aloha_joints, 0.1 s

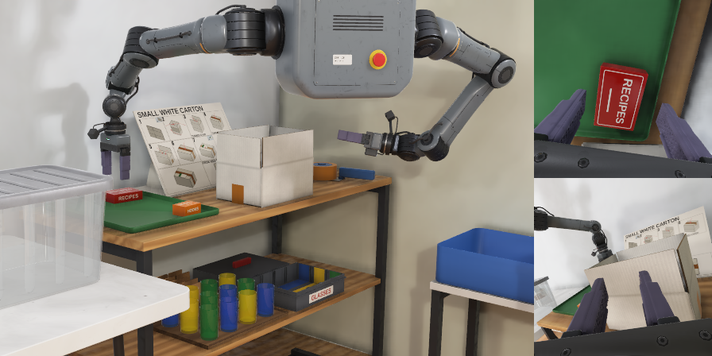R joints 53 71 -122 113 52 32 -114, 375 -185 212, 51 85 14, 85 -49 -16, 40. L joints 83 39 -114 45 -65 16 34, 586 477 90, 1 0 -100, 92 40 1, 87. Torso joints 563. Base. Camera -1909 893 551, 92 -34 -19, -34 -94 1
[1.448, 0.689, -1.993, 0.790, -1.129, 0.271, 0.593, 0.93, 0.920, 1.232, -2.136, 1.970, 0.913, 0.558, -1.992, 0.43, 0.563, 0.000, 0.000, 0.000]

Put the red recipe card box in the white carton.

[1.344, 0.574, -2.001, 0.637, -1.062, 0.305, 0.594, 0.93, 0.917, 1.226, -2.135, 1.969, 0.917, 0.556, -1.995, 0.43, 0.563, 0.000, 0.000, 0.000]
